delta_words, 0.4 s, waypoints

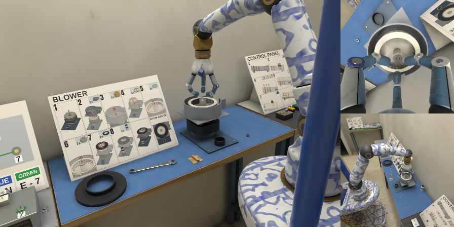R 108 347 989, -2 100 1, -77 -2 64, 34, tips 0 -24 133, 22 13 132, -22 13 133. Base. Camera 1351, -3 39 92, 100 7 0

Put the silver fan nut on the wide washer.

R right 52 up 10 near 10 tipaway 15 ccw 12 tipleft 4 close 10t500503499i496498498m504498498 B500500500
